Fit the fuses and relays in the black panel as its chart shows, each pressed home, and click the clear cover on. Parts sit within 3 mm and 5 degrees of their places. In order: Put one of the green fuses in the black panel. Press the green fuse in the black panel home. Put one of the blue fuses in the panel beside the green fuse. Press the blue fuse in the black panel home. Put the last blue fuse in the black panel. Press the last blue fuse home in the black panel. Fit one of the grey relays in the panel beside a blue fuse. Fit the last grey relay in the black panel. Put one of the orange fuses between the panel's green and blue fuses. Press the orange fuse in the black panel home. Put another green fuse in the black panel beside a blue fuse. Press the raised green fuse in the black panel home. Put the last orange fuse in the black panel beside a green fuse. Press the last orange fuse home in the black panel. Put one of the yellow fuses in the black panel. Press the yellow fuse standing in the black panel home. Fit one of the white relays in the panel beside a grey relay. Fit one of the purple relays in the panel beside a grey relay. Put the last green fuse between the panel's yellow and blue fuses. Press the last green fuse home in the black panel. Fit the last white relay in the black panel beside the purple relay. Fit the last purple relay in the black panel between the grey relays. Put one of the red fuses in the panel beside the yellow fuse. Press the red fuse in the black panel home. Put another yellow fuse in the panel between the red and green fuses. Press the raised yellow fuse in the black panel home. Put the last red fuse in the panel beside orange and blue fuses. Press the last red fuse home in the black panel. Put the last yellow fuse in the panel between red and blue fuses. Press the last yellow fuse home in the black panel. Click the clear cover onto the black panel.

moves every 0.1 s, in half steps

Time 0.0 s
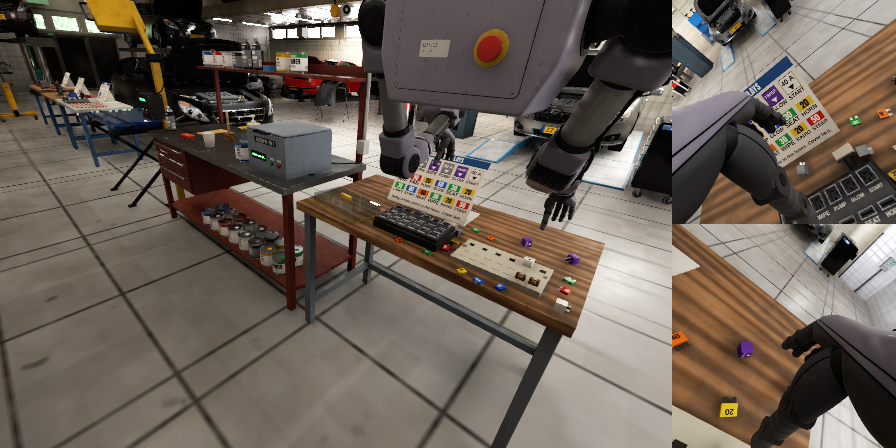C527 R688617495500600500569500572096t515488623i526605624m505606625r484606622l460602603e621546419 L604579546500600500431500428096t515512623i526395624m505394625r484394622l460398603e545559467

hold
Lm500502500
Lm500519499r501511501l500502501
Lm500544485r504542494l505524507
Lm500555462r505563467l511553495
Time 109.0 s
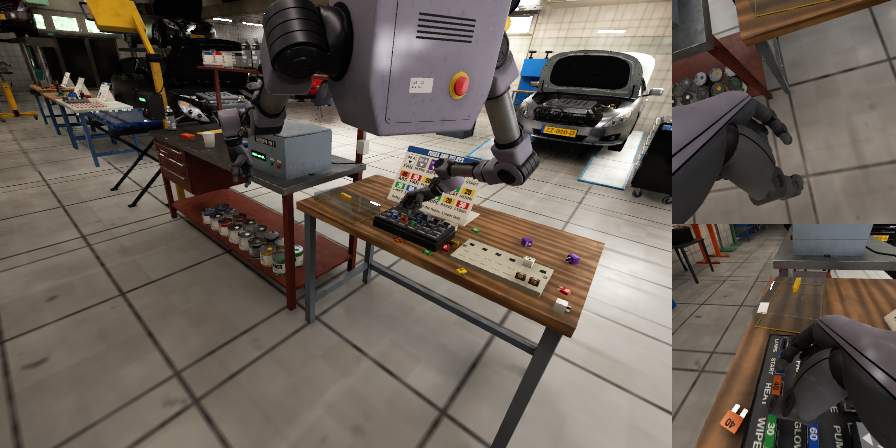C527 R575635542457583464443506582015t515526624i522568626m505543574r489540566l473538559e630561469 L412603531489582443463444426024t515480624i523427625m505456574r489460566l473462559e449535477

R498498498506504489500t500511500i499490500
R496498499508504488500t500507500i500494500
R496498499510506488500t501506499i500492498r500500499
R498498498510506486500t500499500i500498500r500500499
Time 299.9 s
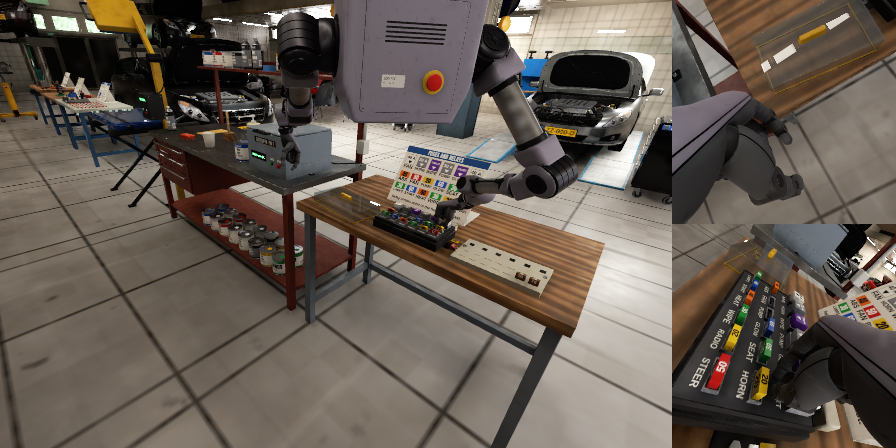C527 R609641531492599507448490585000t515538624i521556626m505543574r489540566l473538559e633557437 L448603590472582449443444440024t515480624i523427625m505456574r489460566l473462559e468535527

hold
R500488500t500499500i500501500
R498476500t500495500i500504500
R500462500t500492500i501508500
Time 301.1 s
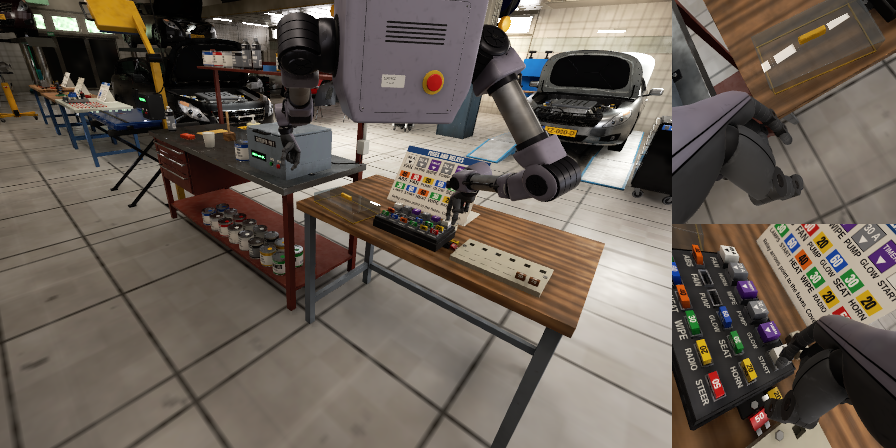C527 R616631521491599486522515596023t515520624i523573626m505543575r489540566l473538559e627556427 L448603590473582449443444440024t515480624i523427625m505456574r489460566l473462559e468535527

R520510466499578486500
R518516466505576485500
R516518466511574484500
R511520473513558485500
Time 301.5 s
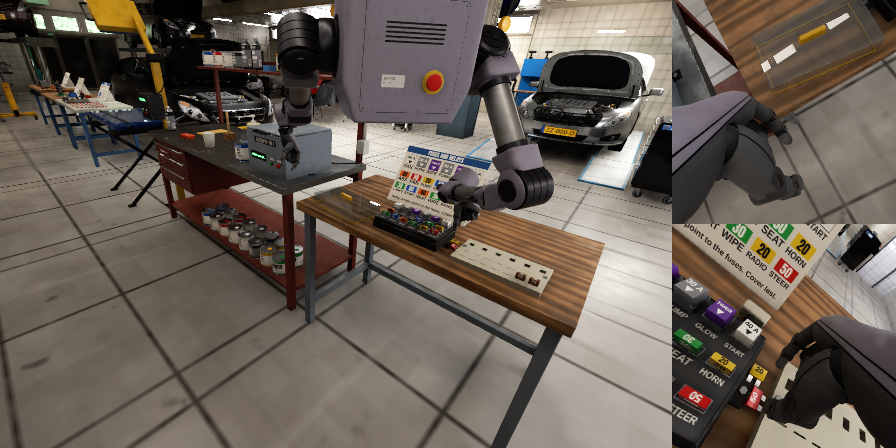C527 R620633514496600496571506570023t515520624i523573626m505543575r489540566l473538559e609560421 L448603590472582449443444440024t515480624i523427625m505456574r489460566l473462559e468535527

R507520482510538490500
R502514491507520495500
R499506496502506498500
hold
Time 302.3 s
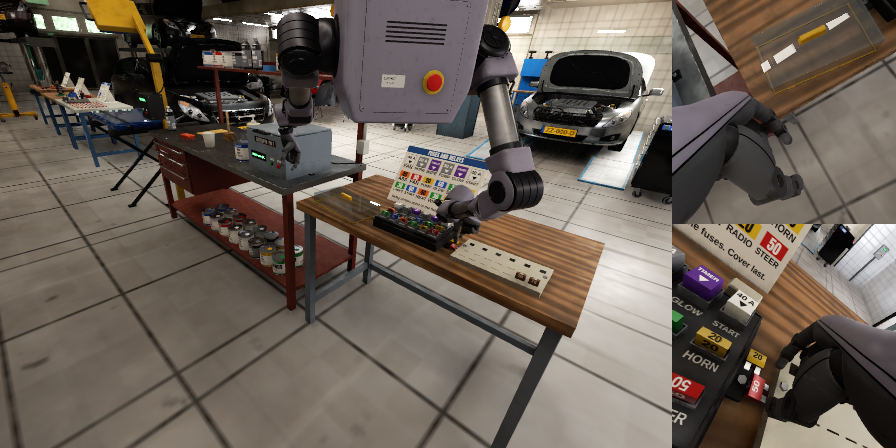C527 R622647511501600499575500566019t515522624i523571625m505543574r489540566l473538559e604562421 L448603590472582449443444440024t515480624i523427625m505456574r489460566l473462559e468535527

R504552497t500501500i500499500m500501500r500500501l500500501
R500534500t499498500m500500501r500500501l500500501
R500522500t499496501
R498514502
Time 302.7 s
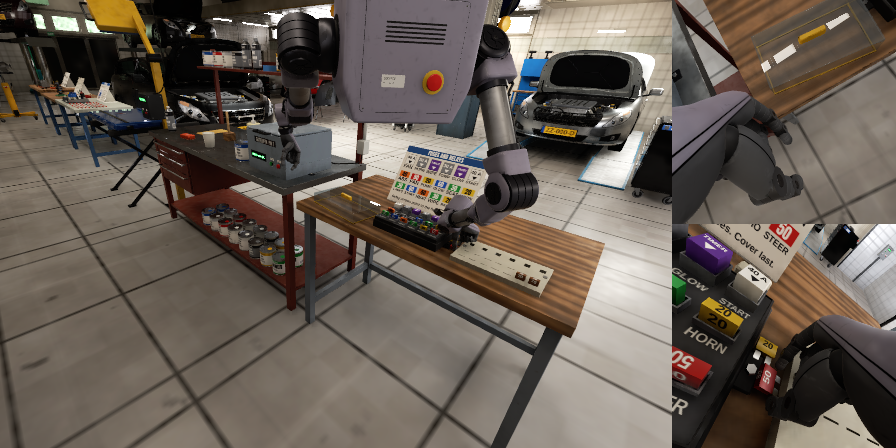C527 R622654511500600500575500566020t515522624i523571625m505543574r489540566l473538560e604564424 L448603590472582449443444440024t515480624i523427625m505456574r489460566l473462559e468535527

R497508505t500499500
R496506503
R496508501
hold
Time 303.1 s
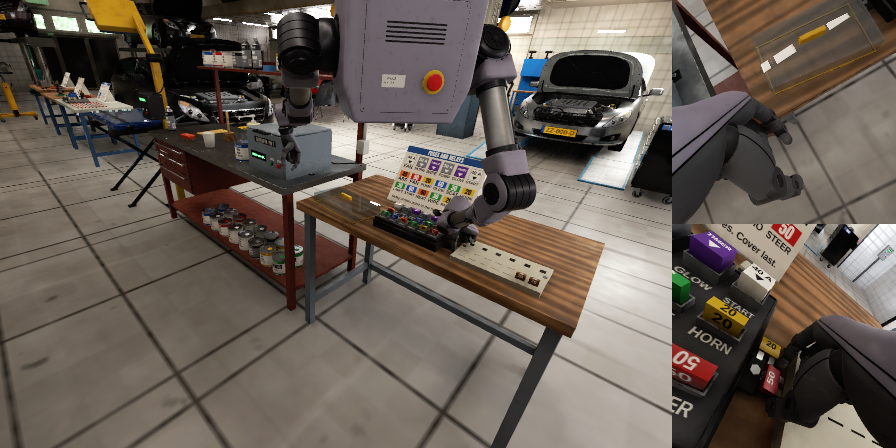C527 R622654512500600500575500567020t514521624i523570625m505543574r489540566l473538560e603564425 L448603590473582449443444440024t515480624i523427625m505456574r489460566l473462559e468535527

R498508500500500500500i500501500
Rt501500500
hold
Rt502501501i500500501
Rt502504501i500497501
R498506498t501505500
Rt501506500i499496500
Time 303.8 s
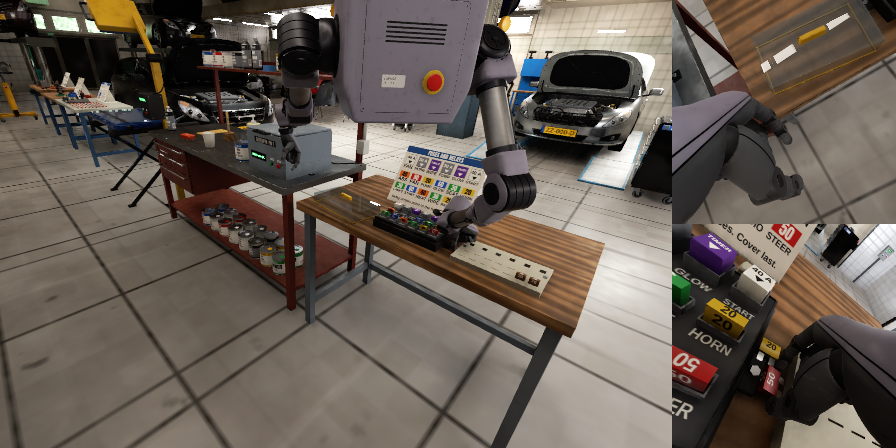C527 R622654512500600500575500567017t514524625i522569626m505543574r489540566l473538560e603564425 L448603590473582449443444440024t515480624i523427625m505456574r489460566l473462559e468535527

Rt501509498i499491498m500500499r500500499l500500499
Rt502515496i499484495m500500497r500500497l500500497
Rt502516496i499485495
R500500498t502514497i499487496m500500497r500500497l500500497
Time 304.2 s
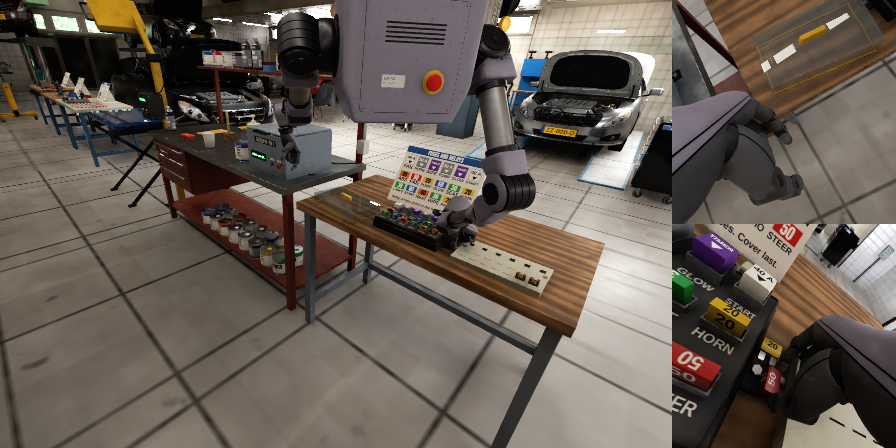C527 R621654512500600500575500566012t514526624i522564625m505543572r489540563l473538557e603564425 L448603590472582449443444440024t515480624i523427625m505456574r489460566l473462559e468535527

R500492500t503516496i499485495m500500497r500500497l500500498
R502478500m500500497r500500497l500500498
R504468497t503514496i499487496m500500497r500500497l500500498
R514462487500494498500t503513497i499488497m500500497r500501497l500501498
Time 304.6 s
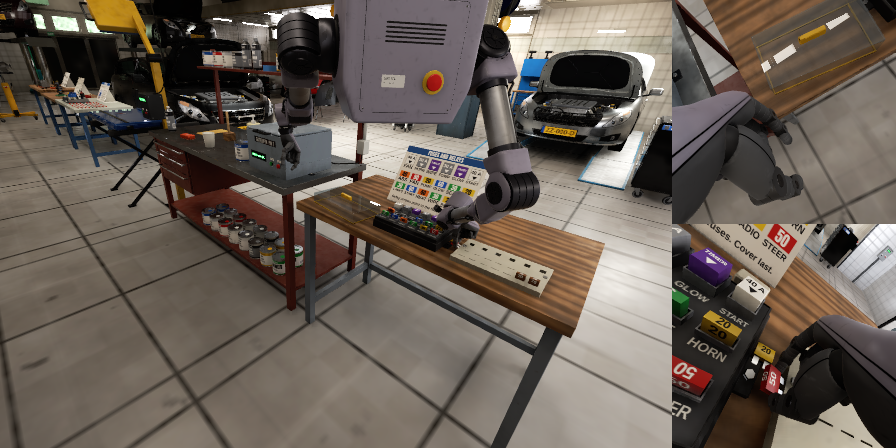C527 R622649511500600500575500567012t514527624i522565625m505544568r489540560l473538554e604563423 L448603590472582449443444440024t515480624i523427625m505456574r489460566l473462559e468535527

R528460474502488498500t503512498i499489497m500500497l500501498
R547464458502482498500t502511498m500500497r500501498l500501498
R554476453500478500500t502509498i499491497m500500497r500501498l500501498
R542494463498482502500t502506498i499493498m500501498
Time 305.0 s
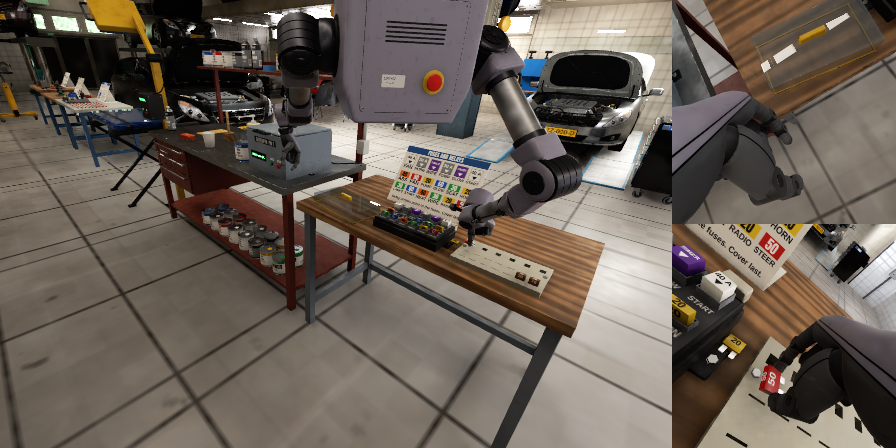C527 R632643502501600500564499577012t514527624i522565625m505544564r488542557l472539552e618552416 L448603590473582449443444440024t515480624i523427625m505456574r489460566l473462559e468535527

R526512477498488502500t502504499i500495499r500501500
R510526490t502504499i500496499m500501502r500500501l500500501
R504532497t501507499i499493498m500500502r500500502
R500526500m500500501r500500501
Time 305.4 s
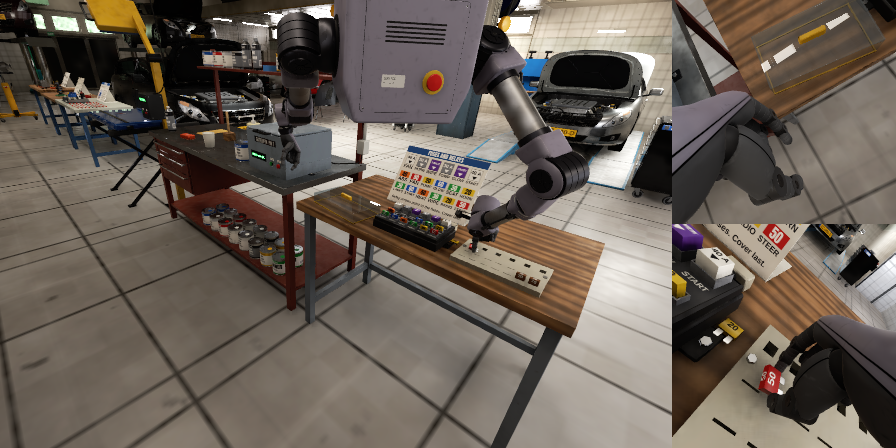C527 R634648500500600500562500579014t514526624i522565625m505544565r488542558l472539552e622550416 L448603590472582449443444440024t515480624i523427625m505456574r489460566l473462559e468535527

R500516500t501509498i499492498m500500499r500501499
R500508500l500501499
Rt502508498
hold
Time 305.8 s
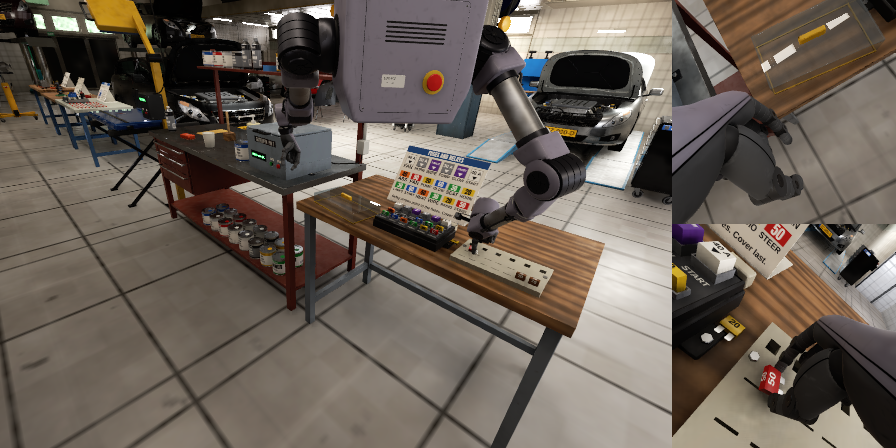C527 R634650500500600500562500579013t514526624i522565625m505545564r488543557l472540552e621552417 L448603590472582449443444440024t515480624i523427625m505456574r489460566l473462559e468535527

hold
Rt501504499i500497499
Rt499500500i500501500
Rt500499500
Ri500501500
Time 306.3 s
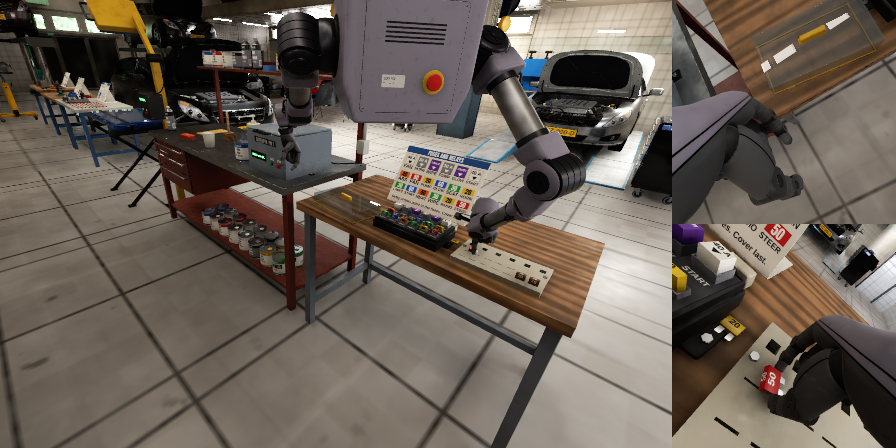C527 R634650500500600500562500579015t514525624i522566625m505545564r488543557l472540552e621552417 L448603590472582449443444440024t515480624i523427625m505456574r489460566l473462559e468535527

Rt500499500i500501500
Rt500499500i500502500
Rt500495500i500506500m500500501l500500501
Rt501493500i501508500m500499505r500498504l500498504
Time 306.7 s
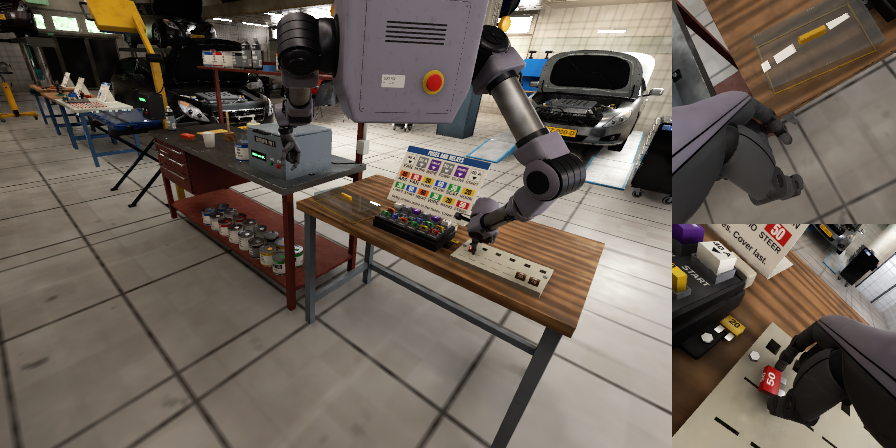C527 R634650500500600500562500579017t514524624i522568625m505545564r488543557l472540552e621552417 L448603590472582449443444440024t515480624i523427625m505456574r489460566l473462559e468535527

Rt502493500i501508500m500499507r500498506l501498505
R500502500t502495500i501506500m500499507r500498507l501498505
Rm500500505r500499505l500499504
Rt500501500m500500503r500500504
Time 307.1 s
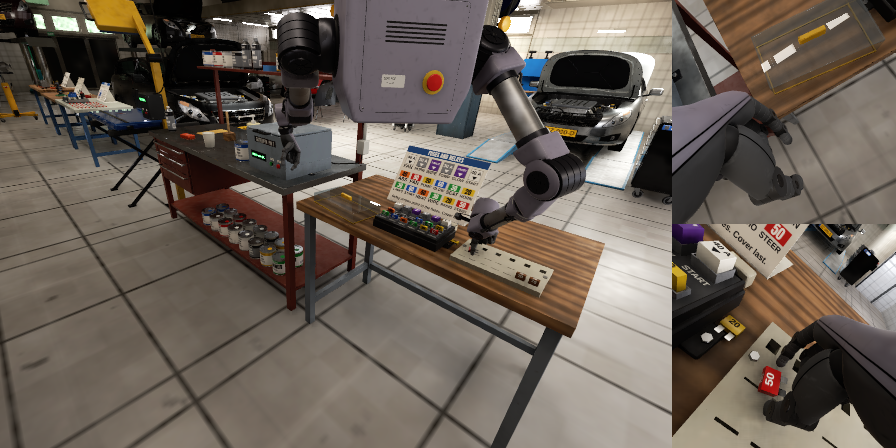C527 R634650500500600500562500579027t516517624i523575625m505543572r489540564l473538558e621552417 L448603590472582449443444440024t515480624i523427625m505456574r489460566l473462559e468535527

R500496500t500508500i500494500m500500501r500500501
R500484500t500516498i499487498m500500497r500500497l500500498
R500472500t501521496i498481496r500500497
R500464500t499495501i500504501m500500502r500500501l500500501
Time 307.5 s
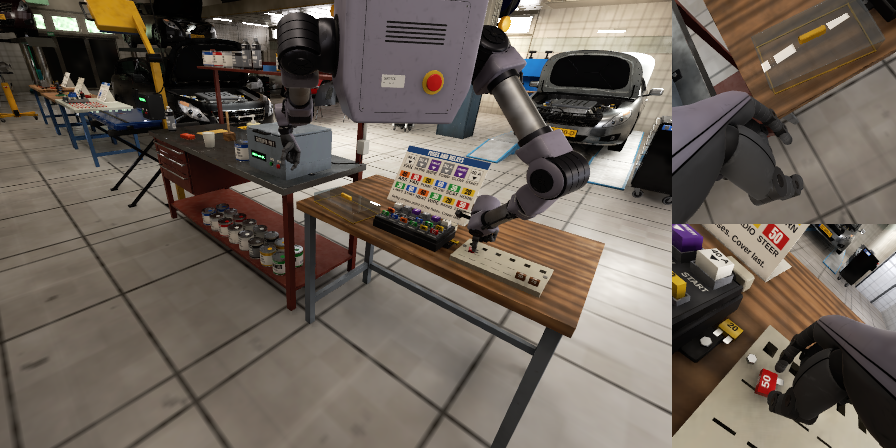C527 R634646500500600500562500579006t516532622i522563623m505543571r489540563l473538557e622550416 L448603590473582449443444440024t515480624i523427625m505456574r489460566l473462559e468535527

R496468503495500485500t499488502r500500503
R489480508484502456500
R480488512474504438500
R478492512467506433500
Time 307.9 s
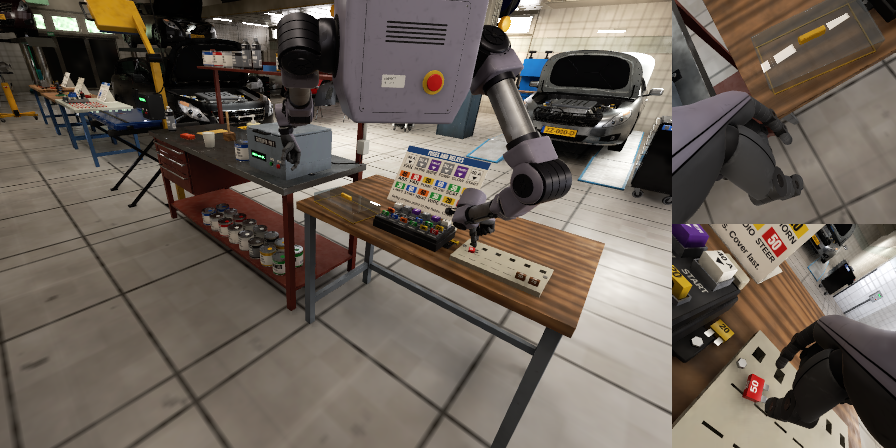C527 R633641501527596489562492578023t515520624i523573626m505543575r489540566l473538559e609556416 L448603590472582449443444440024t515480624i523427625m505456574r489460566l473462559e468535527

R482492514461508432500
R482494514457510435500
R482494514460510442500
R486494513467508455500
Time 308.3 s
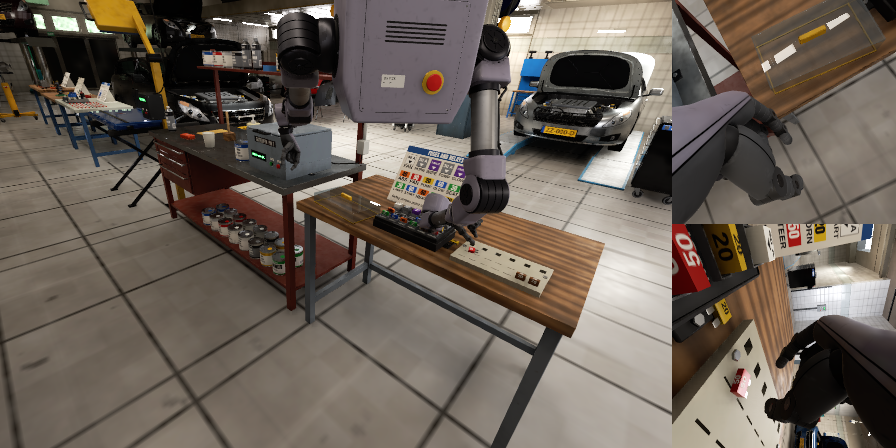C527 R631638503565566461561486578023t515520624i523573626m505543575r489540566l473538559e590569432 L448603590472582449443444440024t515480624i523427625m505456574r489460566l473462559e468535527

R493496507478506472500
R496500503490504488500
hold
R502500500
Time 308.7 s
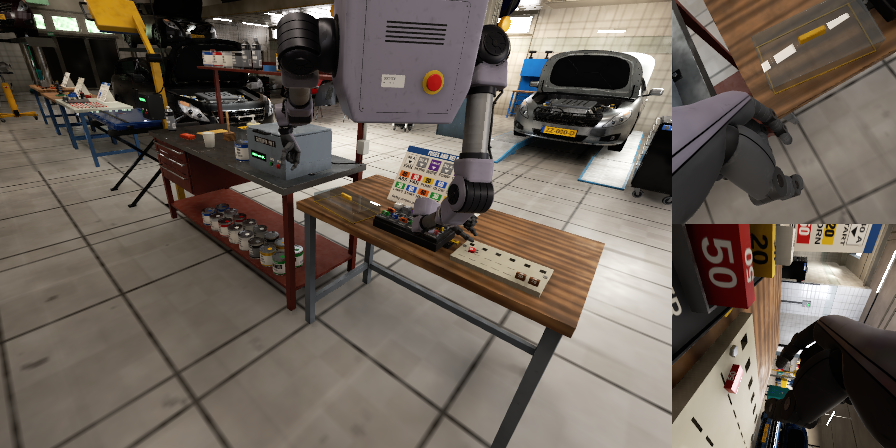C527 R630637503571552453562486577023t515520624i523573626m505543575r489540566l473538559e587572438 L448603590472582449443444440024t515480624i523427625m505456574r489460566l473462559e468535527

hold
R500504500500496500500
R499514496500488502500
R498520492500482502500
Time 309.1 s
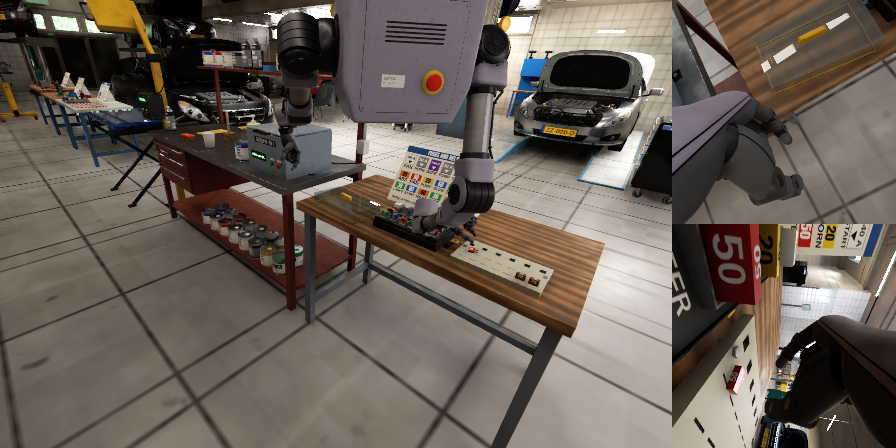C527 R630639503572553456559486580023t515520624i523573626m505543575r489540566l473538559e587572437 L448603590472582449443444440024t515480624i523427625m505456574r489460566l473462559e468535527

R500520492502480500500
R501524496502486500500
R500534500
R500536502500498502500
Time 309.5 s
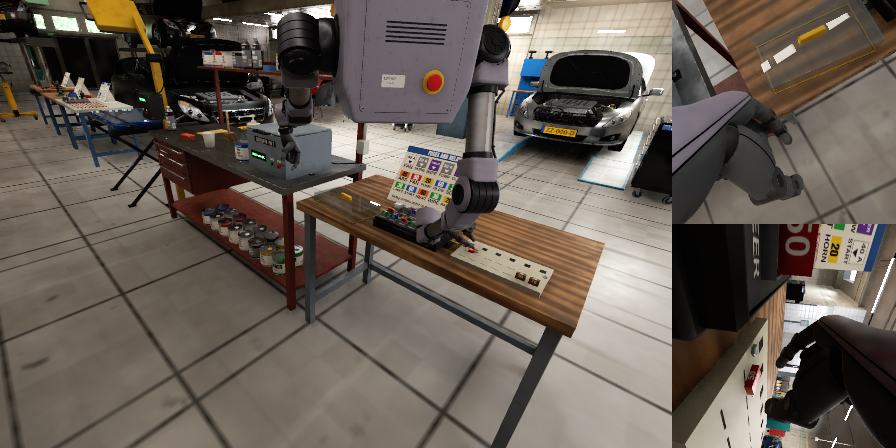C527 R630644502577553464551485585023t515520624i523573626m505543575r489540566l473538559e588571436 L448603590472582449443444440024t515480624i523427625m505456574r489460566l473462559e468535527

R500530500
R500522498
R498516500
R498510502
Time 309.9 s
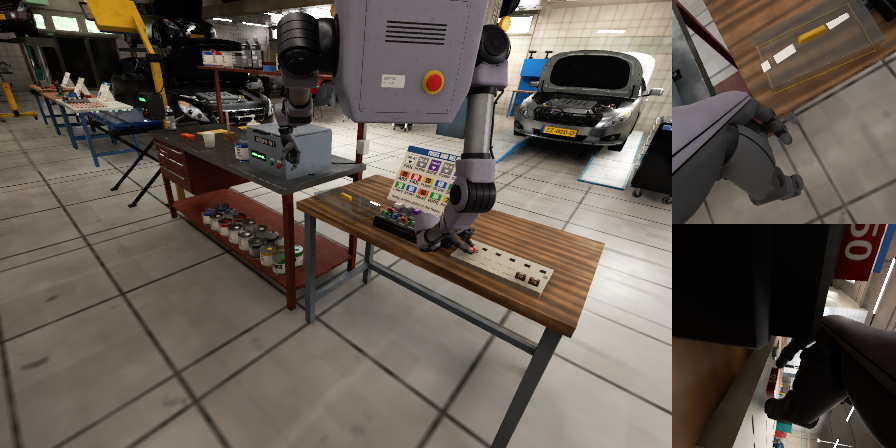C527 R630650503577553464550486585023t514520624i523573626m505543575r489540566l473538559e588572439 L448603590472582449443444440024t515480624i523427625m505456574r489460566l473462559e468535527

Rt501500500
R500504498t502500500
hold
Rt503500500
Rt502504500i500497500
Rt502507500i500494500
Rt502511500i499490500
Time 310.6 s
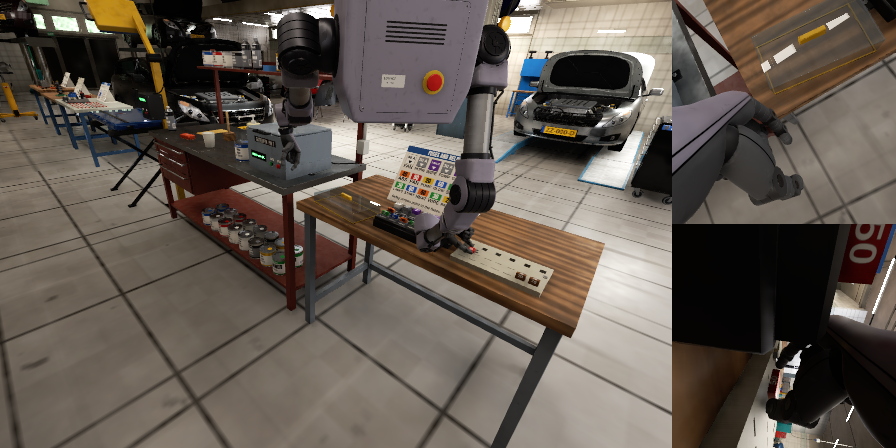C527 R630650503577553464550485585020t514522624i523572626m505543575r489540566l473538559e588573439 L448603590473582449443444440024t515480624i523427625m505456574r489460566l473462559e468535527

Rt502505500i500494499m500500499
R499506496t502515496i499482494m500500497r500500498l500500498
Rt503524491i498472489r500500497
Rt503526490i498472489m500500497l500500497
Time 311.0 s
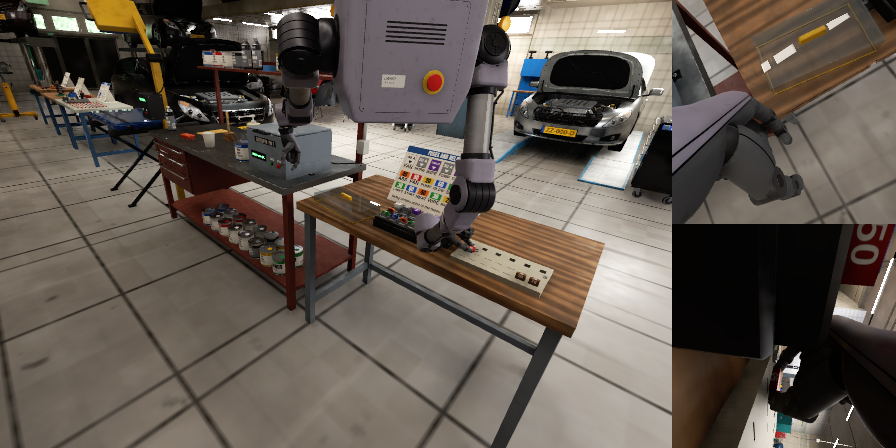C527 R631650503577553465550485585010t514530623i522567625m505543572r489540564l473538558e588573440 L448603590473582449443444440024t515480624i523427625m505456574r489460566l473462559e468535527

Rt504524491m500500497r500500497
R497502494m500500497r500500497l500500498
R497494494m500500497l500500498
R499484494m500500497r500500497l500500498
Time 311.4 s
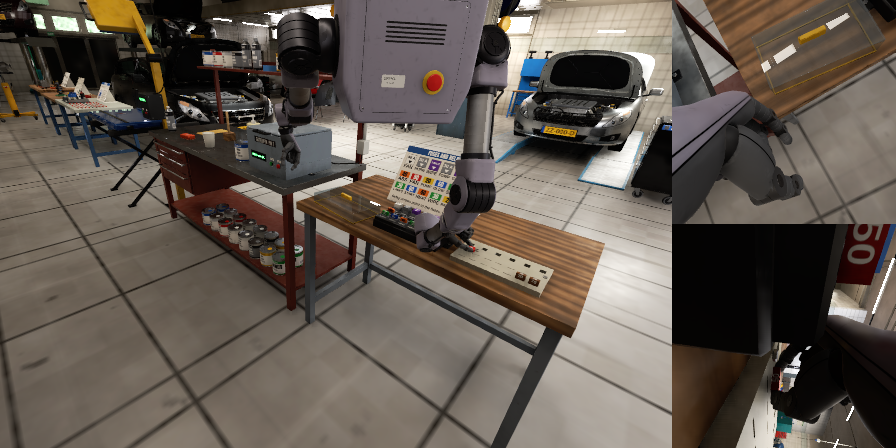C527 R630649503576554464550485585010t512530623i522566625m505543568r489540561l473538555e588572439 L448603590472582449443444440024t515480624i523427625m505456574r489460566l473462559e468535527

R502472498t506517495i498480494m500500497l500501498
R508472498483500497500t505510498i499488497m500500497r500501497l500501498
R519480494454498495500t506511497i499487496m500500497l500501498
R529484492434494494500t504511497i499488496r500501498l500501498
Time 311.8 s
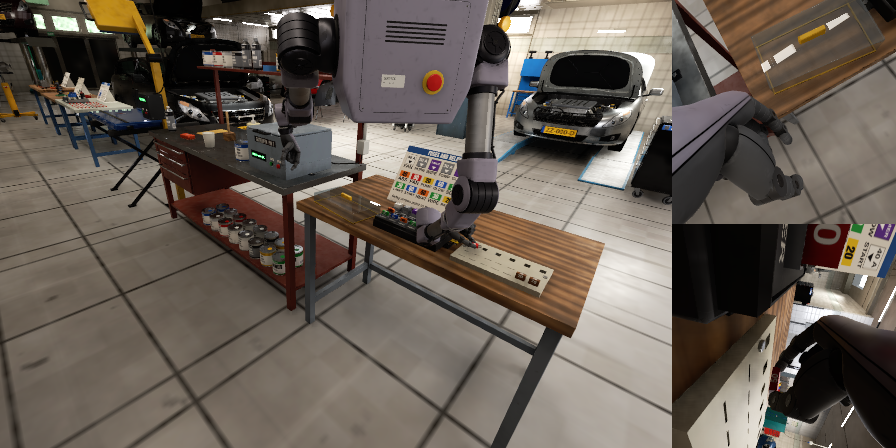C527 R632644501577546457549499587011t515528624i522566625m505543565r488541557l473539553e589572437 L448603590472582449443444440024t515480624i523427625m505456574r489460566l473462559e468535527

R533484490426490498500m500501498r500501499
R534484487423488502500t502515496i499486496r500501499l500501499
R534484485422486507500t502517495i498483495m500501499r500501499l500501499
R532484486422482509500t503520493i499480493
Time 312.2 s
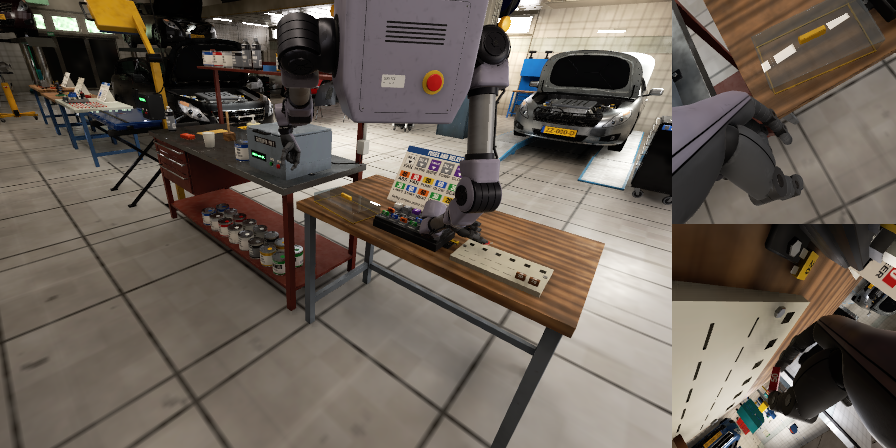C527 R640639498582518445541548578012t514529624i522566625m505544563r488542556l472540551e593573440 L448603590473582449443444440024t515480624i523427625m505456574r489460566l473462559e468535527

R532484484425478512500t504523493i498477492
R530484484428474518500t505525491i498475490
R531484482430472519500t505526490i498474489
R529482480431470521500
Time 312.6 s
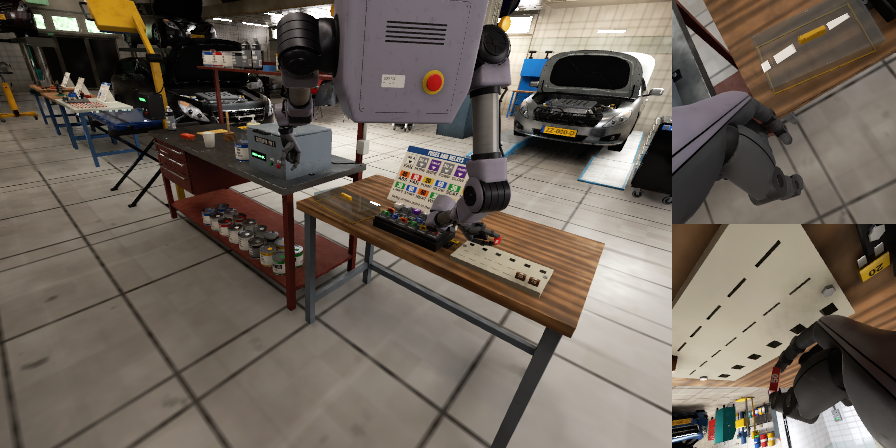C527 R647635495590501457521586546011t513529624i522566625m505545562r488543556l472540551e599572439 L448603590473582449443444440024t515480624i523427625m505456574r489460566l473462559e468535527

R529482482432468525500
R529482482434466527500
R529480482436462528500
R529478480438460528500
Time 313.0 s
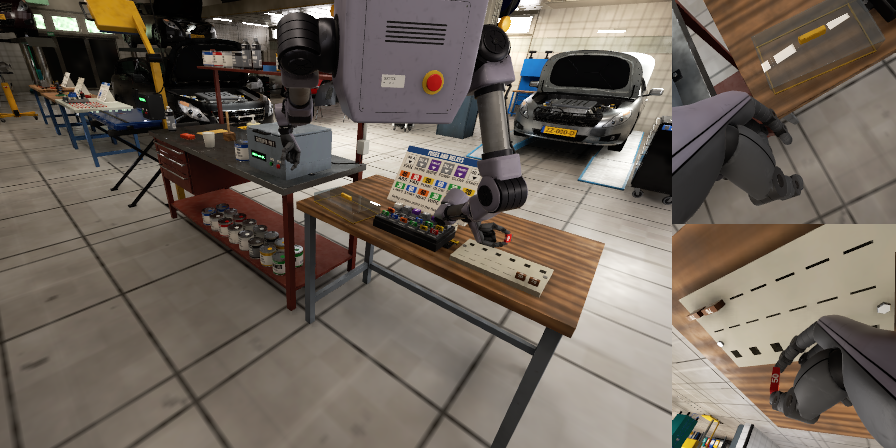C527 R654631492598505482495600499011t513530623i522566625m505545562r488543556l472540551e606568434 L448603590473582449443444440024t515480624i523427625m505456574r489460566l473462559e468535527

R527478483441460530500
R529478482441458532500
R530480484445458531500
R530478484445456533500t507525491
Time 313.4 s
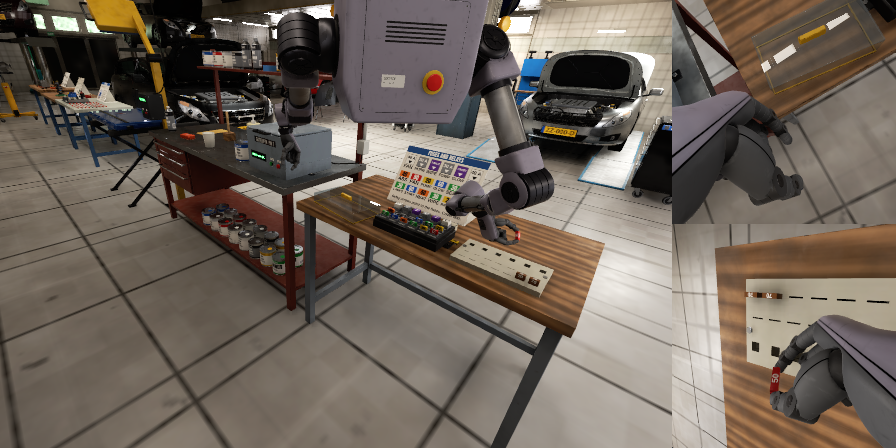C527 R660627489596526507481586453011t513530623i522566625m505545562r488543556l472540551e617562429 L448603590473582449443444440024t515480624i523427625m505456574r489460566l473462559e468535527

R530478486446454535500
R530478486448454536500
R532478486448452538500
R533478490452454538500t506525491i498475490
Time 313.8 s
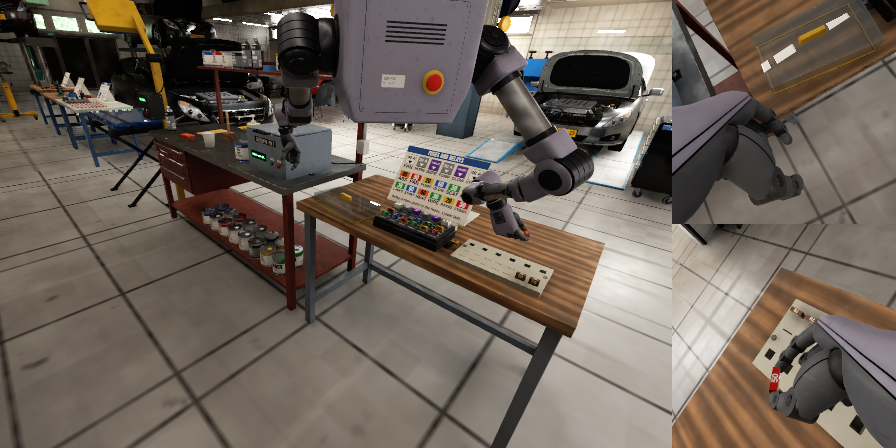C527 R665624486579557523485554417011t514529624i522566625m505545562r488543556l472540551e636549428 L448603590473582449443444440024t515480624i523427625m505456574r489460566l473462559e468535527

R533478490452454538500
R529482492456456535500
R523486494467466529500
R512492498479480520500
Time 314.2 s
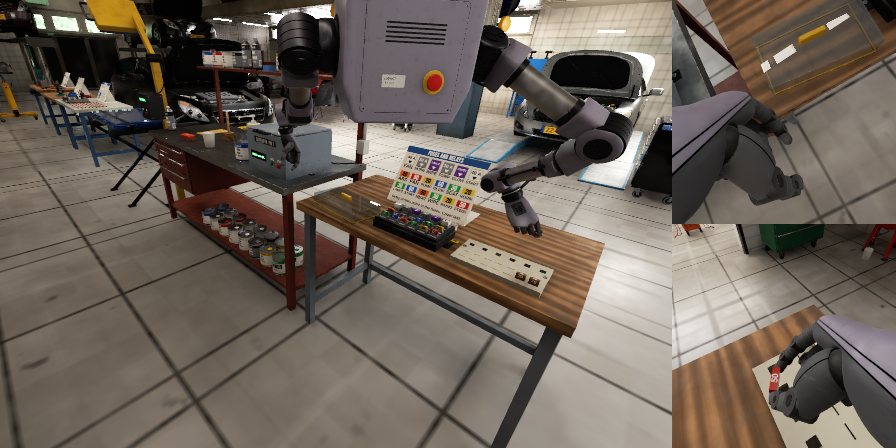C527 R670621484553581523504524403011t514529624i522566625m505545562r488543556l472540551e656531436 L448603590473582449443444440024t515480624i523427625m505456574r489460566l473462559e468535527

R506496499
Rt506521493i498479492
Rt505513497i499486496r500501500
Rt505510497i499489497
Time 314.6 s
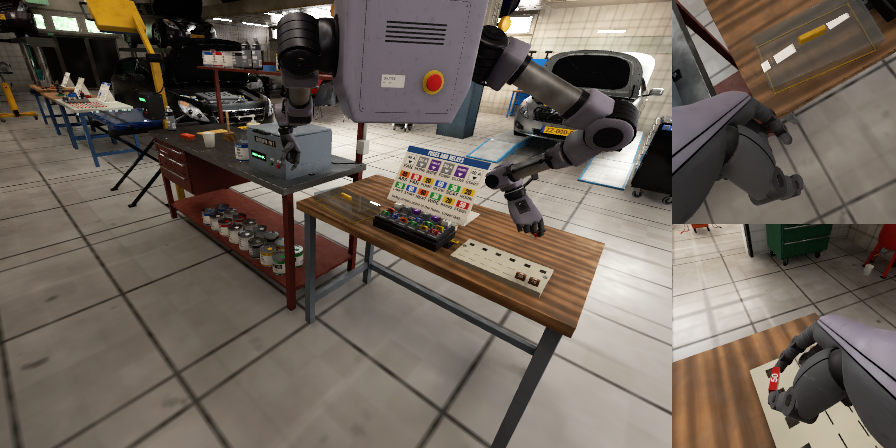C527 R671620484549584521506521402012t515528624i522566625m505545562r488543556l472540551e660527439 L448603590472582449443444440024t515480624i523427625m505456574r489460566l473462559e468535527

hold
Rt502512497 B500501501
B502505507
B505512519
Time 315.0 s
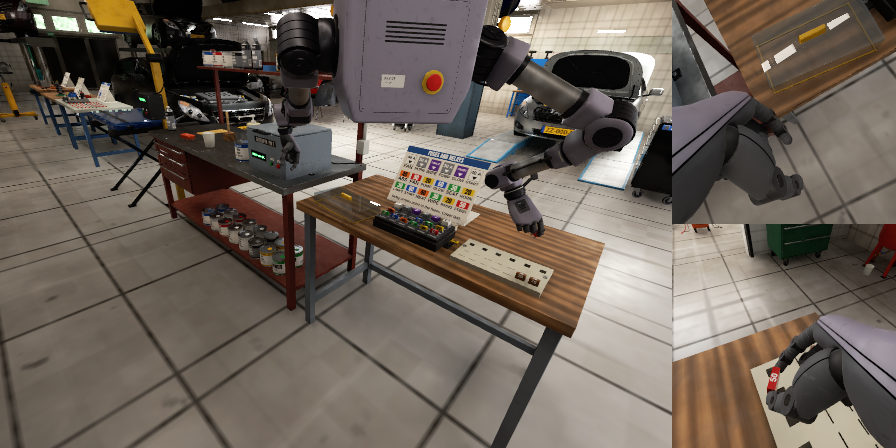C527 R670620485549584521507521402013t516528624i522566626m505545562r488544556l472540551e659527440 L446603589473582449443444440024t515480624i523427625m505456574r489460566l473462559e467535527

R496502503 B509521533
B512529545
B515537556
B516542564
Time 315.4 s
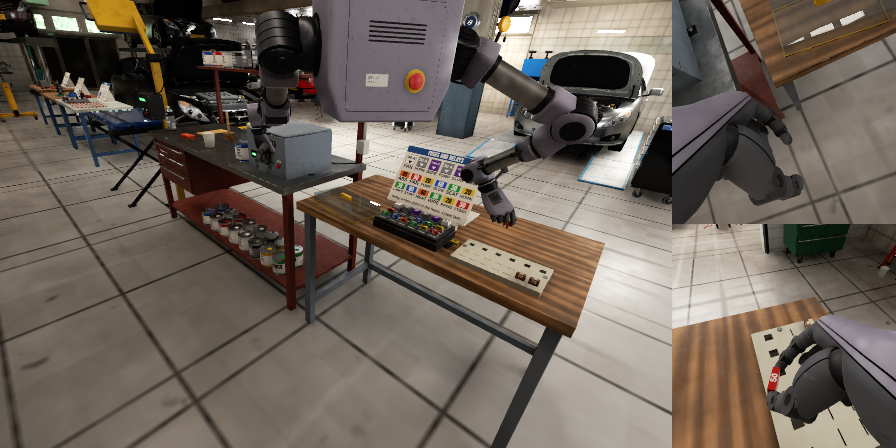C527 R652620506546584528519521404012t516528624i522566626m505545562r488544556l472540551e647527460 L416603580480582446452444433024t515480624i523427625m505456574r489460566l473462559e445535521

B517545570
B517547573
B517548574
Rt501513497 B517546570
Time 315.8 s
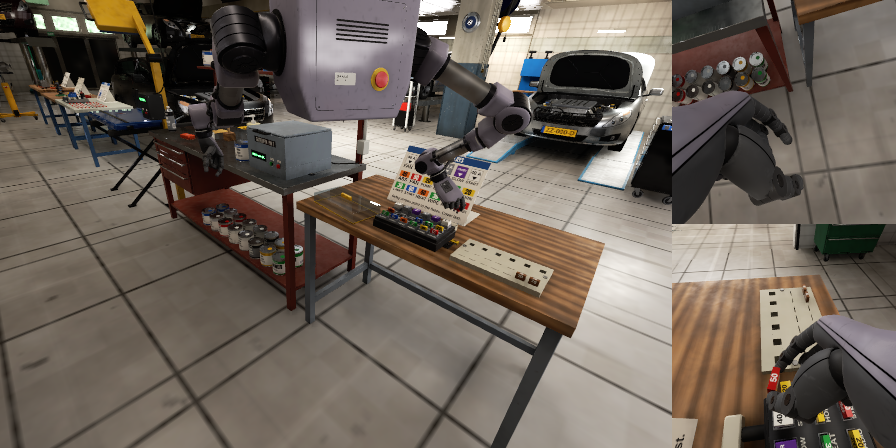C527 R615621534539584537540521411012t516528624i522566626m505545562r488544556l472540551e621527488 L369602555492582443468444424024t515480624i523427625m505456574r489460566l473462559e410535503

B516543566
B514537558
B512530548
B509523536
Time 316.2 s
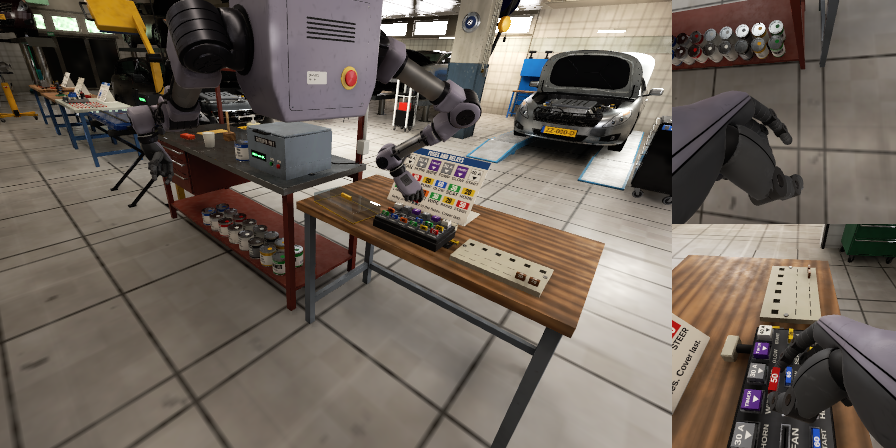C527 R581621551532584543555521419012t515528624i522566626m505545562r488544556l472540551e595527506 L335603527503582443482444419024t515480624i523427625m505456574r489460566l473462559e385535483

B506515523
B503506510
hold
hold
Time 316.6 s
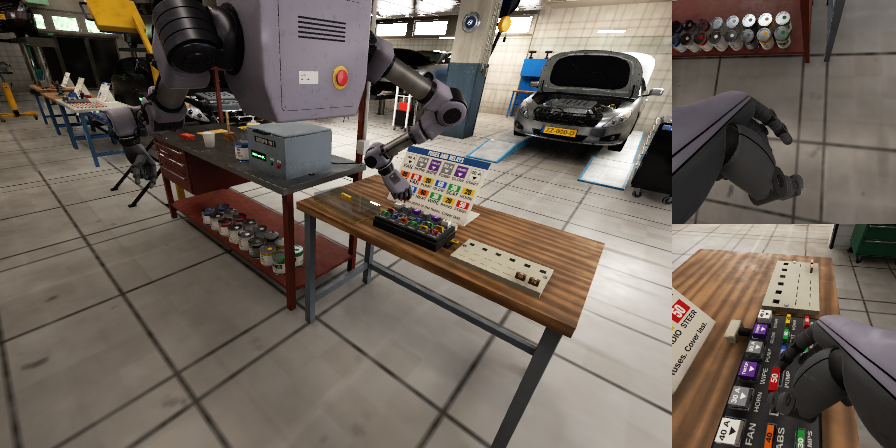C527 R573621554530584545559521422012t515528624i522566626m505545562r488544556l472540551e588527510 L328603520505582443485444419024t515480624i523427625m505456574r489460566l473462559e380535478

hold
hold
hold
hold
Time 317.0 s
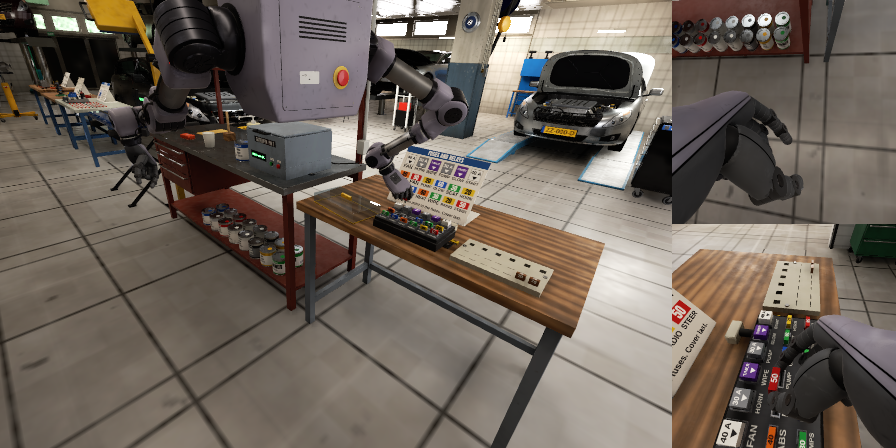C527 R573621554530584545559521422012t515528624i522566626m505545562r488544556l472540551e588527510 L329603520505582442485444419024t515480624i523427625m505456574r489460566l473462559e380535479

hold
R496528503
R495556505498502498500t502513496
R490568500495502497500t502514496i499487496
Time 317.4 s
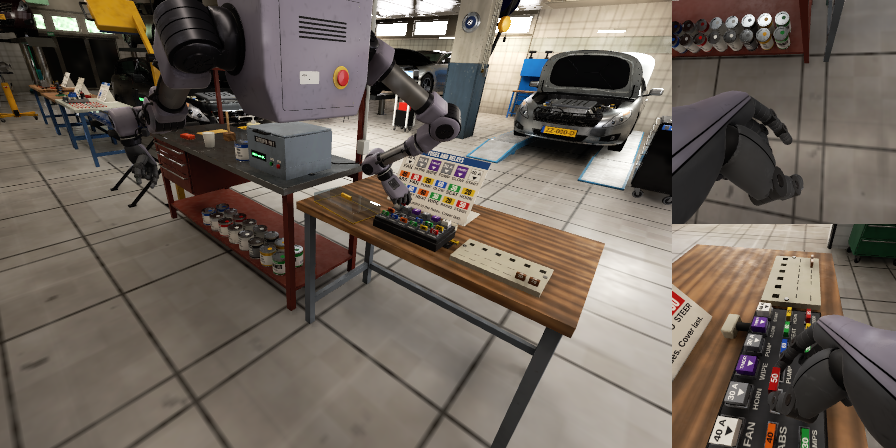C527 R572628554531585543558519421012t514528624i522566626m505545562r488544556l472540551e584538503 L328603520505582442485444419024t515480624i523427625m505456574r489460566l473462559e380535479

R490562502t503517495i499484495
R494546501t503520493i498481493
R498526498500500500500t504523492i498478492
R502512502t504521493i498480493
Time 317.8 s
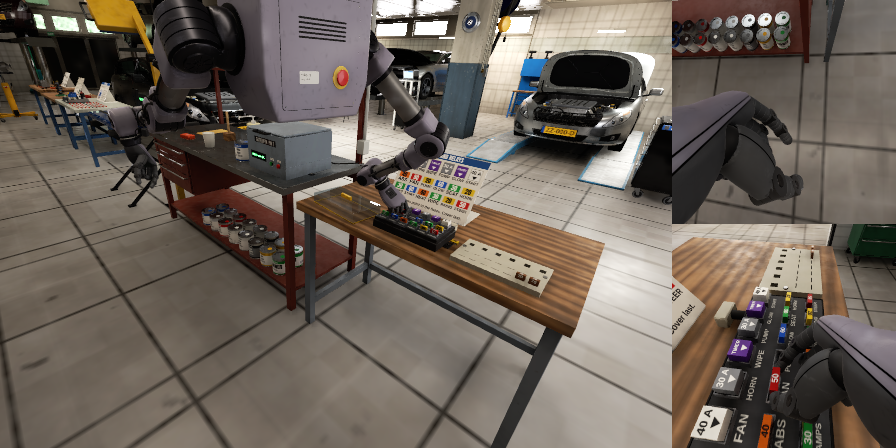C527 R571637555531585542558518421011t513529623i522566625m505545562r488544556l472540551e574550496 L328603520505582442485444419024t515480624i523427625m505456574r489460566l473462559e380535478

R502506502t504512497i499488497
R500504500
R498504498
Ri499487496
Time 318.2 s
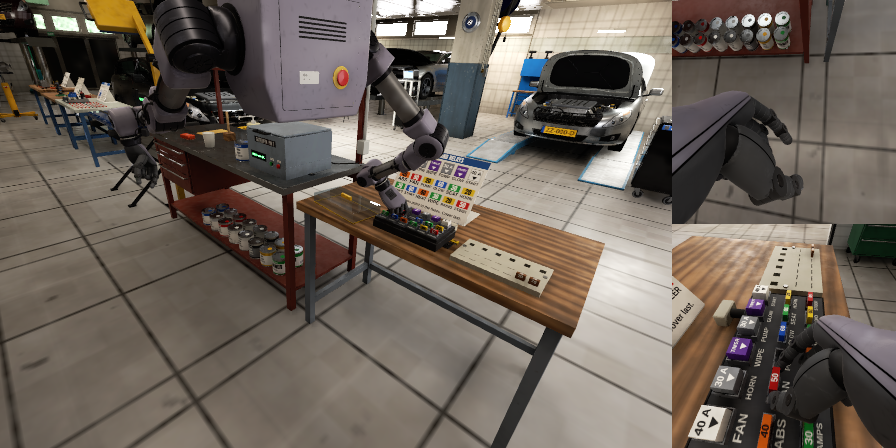C527 R571638555531585542558518421012t514529624i522567626m505545562r488544556l472540551e573551496 L328603520505582442485444419024t515480624i523427625m505456574r489460566l473462559e380535479

R500502502
hold
hold
hold
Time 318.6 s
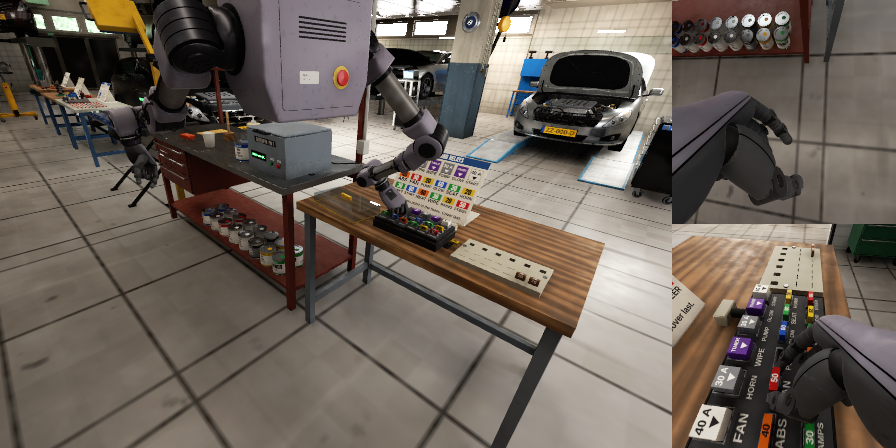C527 R571638555531585542558518421012t514529624i522567626m505545562r488544556l472540551e573551496 L328603520505582442485444419024t515480624i523427625m505456574r489460566l473462559e380535479

R500500498
R501502496
R504502497498500498500
R504502501495500495500
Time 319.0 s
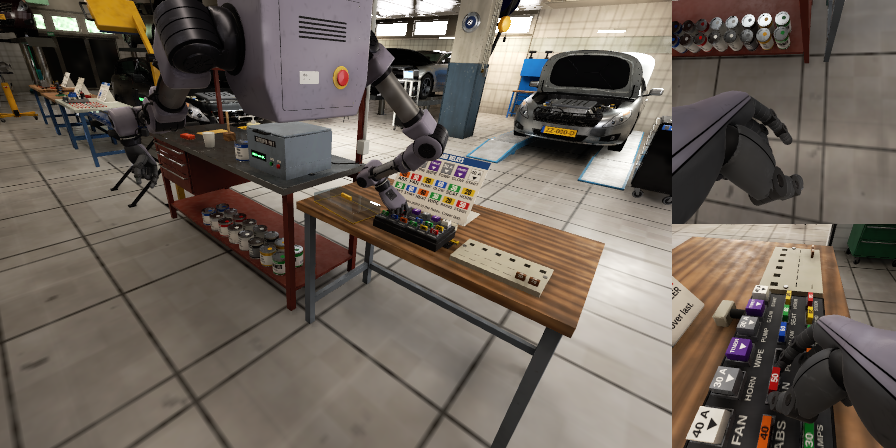C527 R572638555532585542558517421012t515528624i522566626m505545562r488544556l472540551e573552496 L328603520505582442485444419024t515480624i523427625m505456574r489460566l473462559e380535478

R499502504492500491500
R494504501492500489500
R494506501490500490500t503516495i499485495
R495506505490500490500t503519494i498482494
